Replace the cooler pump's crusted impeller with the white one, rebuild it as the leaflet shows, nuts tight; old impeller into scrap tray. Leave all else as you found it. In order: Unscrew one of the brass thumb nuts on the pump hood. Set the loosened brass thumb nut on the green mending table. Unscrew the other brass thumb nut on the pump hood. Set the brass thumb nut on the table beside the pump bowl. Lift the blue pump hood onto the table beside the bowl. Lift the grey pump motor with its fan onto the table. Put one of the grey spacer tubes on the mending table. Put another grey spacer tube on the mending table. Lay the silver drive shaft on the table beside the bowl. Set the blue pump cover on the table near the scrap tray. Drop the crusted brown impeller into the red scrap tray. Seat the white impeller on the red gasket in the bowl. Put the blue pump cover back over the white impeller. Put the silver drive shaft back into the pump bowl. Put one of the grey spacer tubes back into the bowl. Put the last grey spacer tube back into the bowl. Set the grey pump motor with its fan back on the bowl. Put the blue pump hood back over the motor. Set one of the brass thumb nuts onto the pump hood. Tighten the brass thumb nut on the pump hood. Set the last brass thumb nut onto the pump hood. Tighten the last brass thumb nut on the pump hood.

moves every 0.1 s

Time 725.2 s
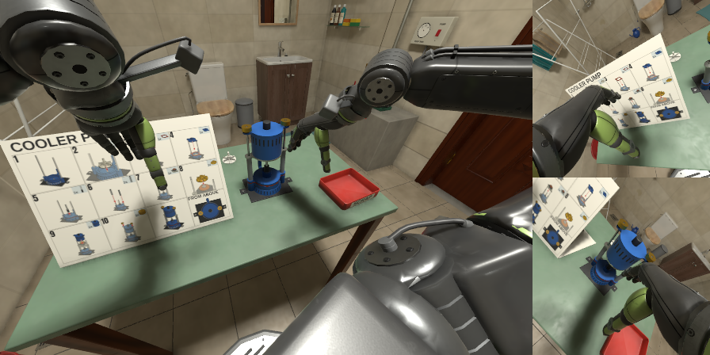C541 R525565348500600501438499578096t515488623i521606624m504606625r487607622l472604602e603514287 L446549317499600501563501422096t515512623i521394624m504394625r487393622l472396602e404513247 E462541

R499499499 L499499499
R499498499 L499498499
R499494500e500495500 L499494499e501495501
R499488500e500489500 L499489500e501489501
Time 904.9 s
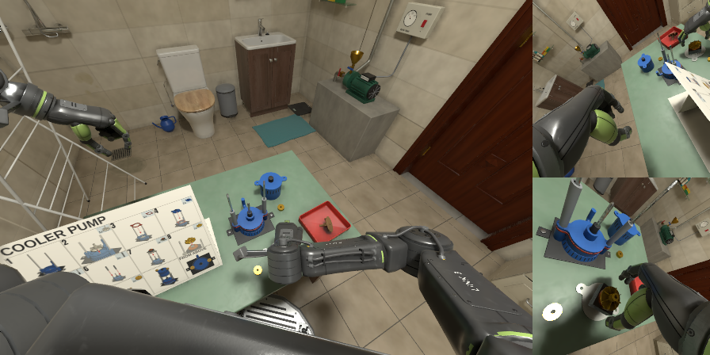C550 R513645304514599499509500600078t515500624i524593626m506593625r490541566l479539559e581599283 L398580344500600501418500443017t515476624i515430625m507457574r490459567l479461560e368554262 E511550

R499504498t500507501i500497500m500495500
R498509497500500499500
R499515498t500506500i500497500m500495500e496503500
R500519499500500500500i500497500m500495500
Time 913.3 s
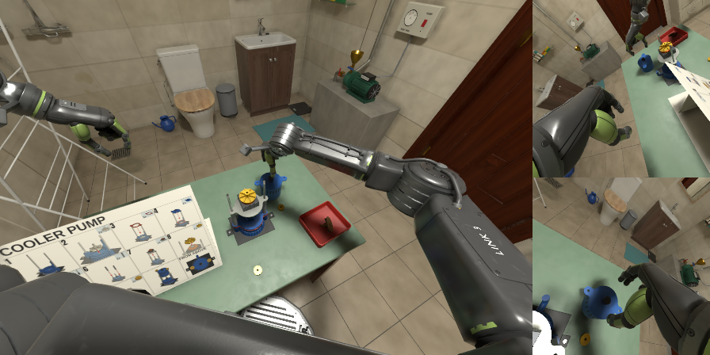C550 R502623368502600500475501597068t515505624i524588625m506588626r490540566l479539559e572569301 L398580344500600501418500443017t515476624i515430625m507457574r490459567l479461560e368554261 E511550

R507531505500504503500
R503522501
R500511499
hold
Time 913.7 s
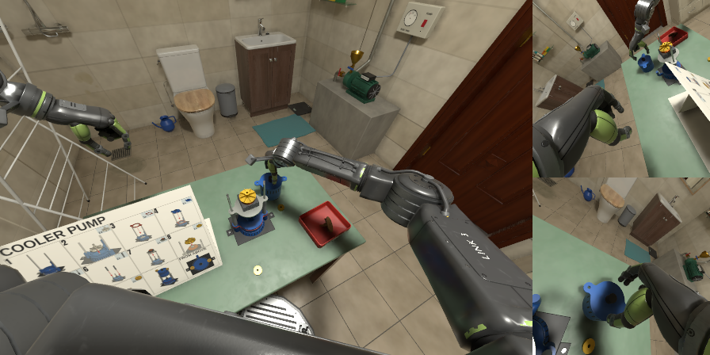C550 R504634369500600499478501598068t515505624i524588625m506588626r490540566l479539559e571575299 L398580344500600501418500443017t515476624i515430625m507457574r490459567l479461560e368554261 E511550

hold
hold
hold
R502505498t500506500i500495500m500495500
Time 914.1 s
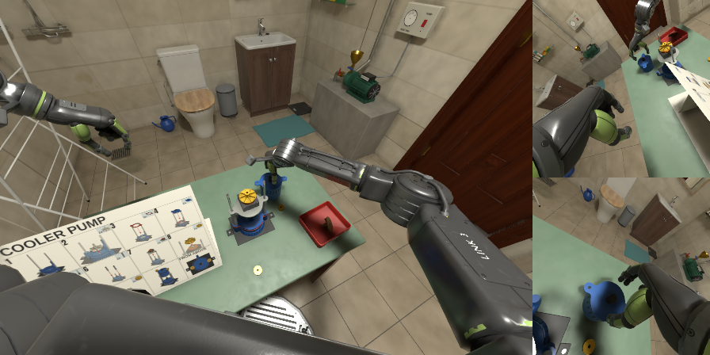C550 R504634370500600500478500598068t515505624i524588625m506588626r490540566l479539559e571575299 L398580344500600501418500443017t515476624i515430625m507457574r490459567l479461560e368554261 E511550

R503511498
R502515499i500495500m500495500
R501514499501500500500t500505500i500495500m500495500
R500509498t500504500i500495500m500495500
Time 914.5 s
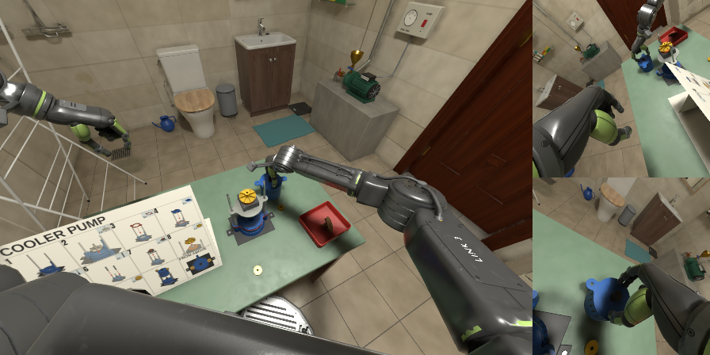C550 R504641369500600500478500598054t515512624i524581625m506581626r490540566l479539559e570578298 L398580344500600501418500443017t515476624i515430625m507457574r490459567l479461560e368554261 E511550

Rt500504500i500495500m500495500
Rt500504500i500495500m500494500
Rt500504500i500495500m500494500
Rt500504500i500495500m500494500
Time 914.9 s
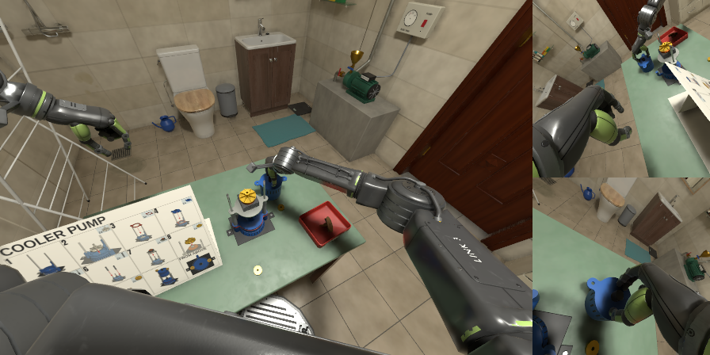C550 R504641369500600500478500598042t515517624i524575625m506574626r490540566l479539559e570579298 L398580344500600501418500443017t515476624i515430625m507457574r490459567l479461560e368554261 E511550

Rt500504500i500495500m500494500
Rt500504500i500495500m500494500
Rt500504500i500495500m500494500
Rt500504500i500495500m500494500
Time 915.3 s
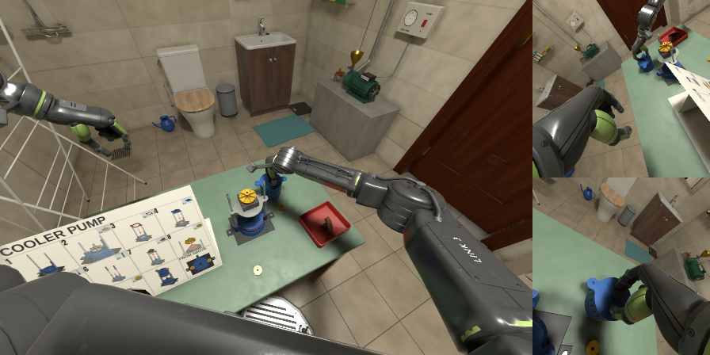C550 R504641369500600500478500598031t515521624i524568625m506567626r490540566l479539559e570579298 L398580344500600501418500443017t515476624i515430625m507457574r490459567l479461560e368554261 E511550

Rt500504500i500495500m500494500
Rt500504500i500495500m500494500
Rt500504500i500495500m500494500
R501499499t500505500i500494500m500494499
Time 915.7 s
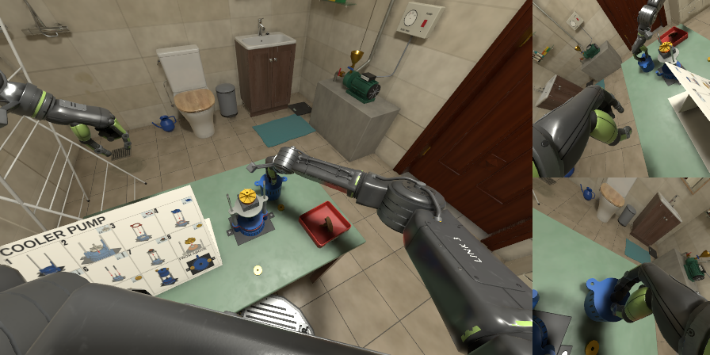C550 R504641369500600500478500598020t515526624i524562626m506560626r490540566l479539559e570579298 L398580344500600501418500443017t515476624i515430625m507457574r490459567l479461560e368554261 E511550

Rt500505500i500494500m500494499
Rt500505500i500494500m500494500
Rt500505499i499497499m500498499
Rt501516495i498493497m500494496r500501498l500501498
Rt503526490i498489494m499490493r500500497l501500497
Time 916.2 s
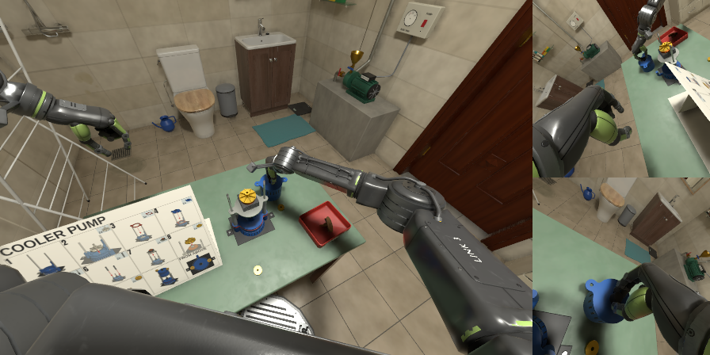C550 R504641369500600500478500598014t515529624i523559626m506556625r490540565l479539559e570579298 L398580344500600501418500443017t515476624i515430625m507457574r490459567l479461560e368554261 E511550

Rt503528489i498486494m499488493l501500497
Ri497485494m499486493r500500497l501500497
Rm499487494r500500497
Rl500500498
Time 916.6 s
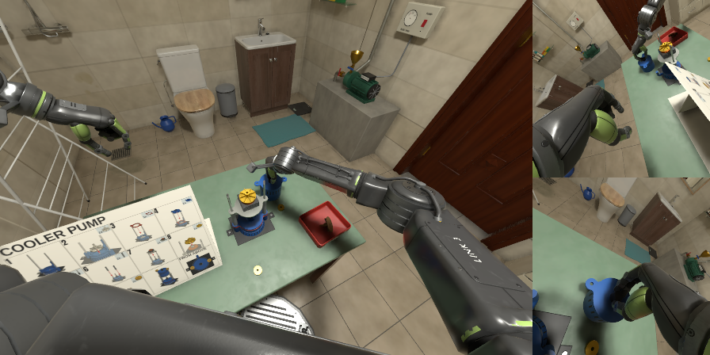C550 R504641369500600500478500598012t515531624i524560625m506556625r490540561l479539555e570579298 L398580344500600501418500443017t515476624i515430625m507457574r490459567l479461560e368554261 E511550

Ri497484494r500500497l500500498
R501497499
R501495499i498483494r500501497l500501498
R500488498
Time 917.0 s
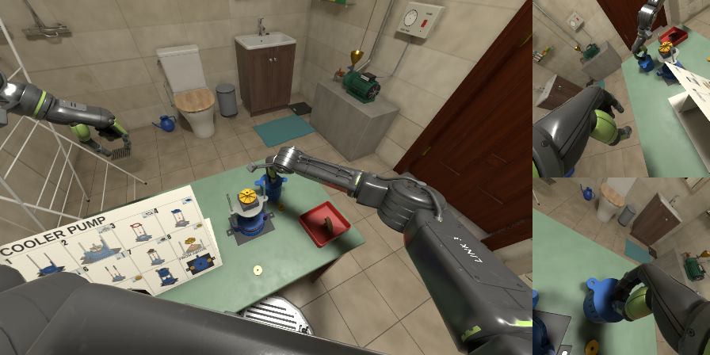C550 R504640369500600500478500598011t515531624i524560626m505555625r490540558l479540553e570578298 L398580344500600501418500443017t515476624i515430625m507457574r490459567l479461560e368554261 E511550

R497480495500499500500
R490470490500498500500i496482493m501490495r499501499l500501499e501484505
R483462485500496500500e499479507
R478457483500496500500
